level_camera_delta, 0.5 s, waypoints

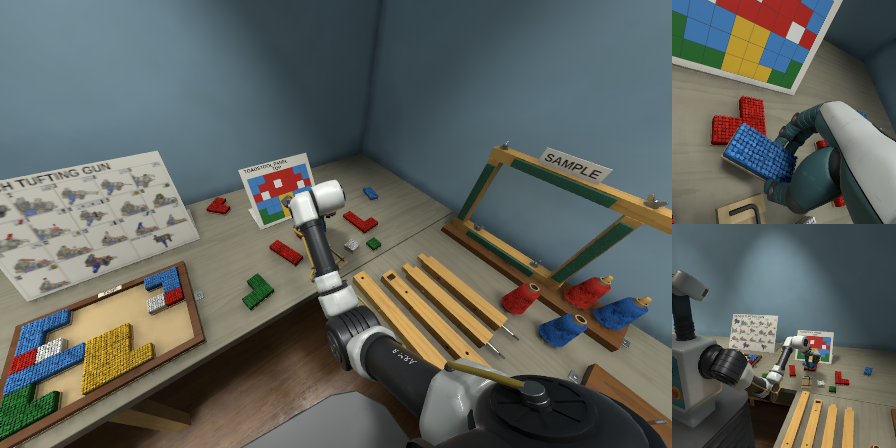R -29 521 541, 0 100 1, -10 -1 100, 34, tips 15 22 124, 24 71 125, 6 71 125, -10 42 56, -22 42 51. Base. Head -26 38. Camera 600, 3 69 72, 100 -5 0

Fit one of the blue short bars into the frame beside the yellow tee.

R501501501500500500485t502516496i499491498m500492498r500499501l500500500 B484519534
